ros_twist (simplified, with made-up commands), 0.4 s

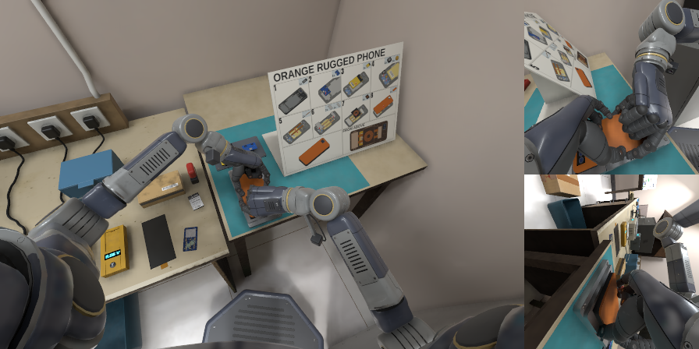R 414 58 21, 67 35 -66, -46 89 0, 47, tips 13 4 124, 14 88 125, 6 45 63, -10 43 56, -22 42 51. L 432 65 37, -37 -21 -90, -47 88 -1, 38, tips 16 -10 124, 15 -82 125, 6 -45 63, -10 -42 56, -22 -42 51. Base. Head 6 56. Camera 102 7 604, 55 6 -83, 11 -99 0

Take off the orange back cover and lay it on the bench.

right_twist: {linear: {x: 0.000, y: 0.000, z: 0.000}, angular: {x: 0.00, y: 0.00, z: 0.00}}
right_gripper: {position: 0.033}
right_thumb: {thumb_x: 0.000, thumb_y: 0.000, thumb_z: 0.000}
right_index: {index_x: 0.000, index_y: 0.000, index_z: 0.000}
right_middle: {middle_x: 0.000, middle_y: 0.000, middle_z: 0.000}
right_ring: {ring_x: 0.000, ring_y: 0.000, ring_z: 0.000}
right_little: {little_x: 0.000, little_y: 0.000, little_z: 0.000}
left_twist: {linear: {x: 0.000, y: -0.001, z: 0.016}, angular: {x: 0.00, y: 0.00, z: 0.00}}
left_gripper: {position: 0.023}
left_thumb: {thumb_x: 0.003, thumb_y: -0.023, thumb_z: -0.007}
left_index: {index_x: 0.003, index_y: 0.023, index_z: -0.007}
left_middle: {middle_x: 0.000, middle_y: -0.001, middle_z: -0.003}
left_ring: {ring_x: 0.001, ring_y: -0.004, ring_z: -0.001}
left_little: {little_x: -0.001, little_y: 0.000, little_z: -0.003}
cmd_vel: {linear: {x: 0.000, y: 0.000}, angular: {z: 0.000}}
head: {pan: 0.00, tilt: 0.00}
